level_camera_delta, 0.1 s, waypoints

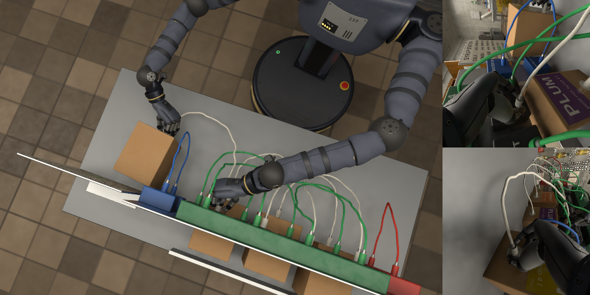R -228 1292 271, -29 68 -67, 92 0 -40, 14, tips 15 26 124, 15 67 125, 6 44 69, -10 40 62, -22 40 56. L -28 1102 5, -28 69 -67, 92 0 -38, 13, tips 16 -27 124, 15 -67 125, 7 -43 69, -10 -41 62, -22 -40 56. Base. Camera 1345, -2 99 16, 100 2 0

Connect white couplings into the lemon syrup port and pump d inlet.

R506490515501499500501t500499500i500500500m499500503r500500503l500500501 L505491511500500500501t499500500i500500500m500500503r500500502l501500502 B500500500
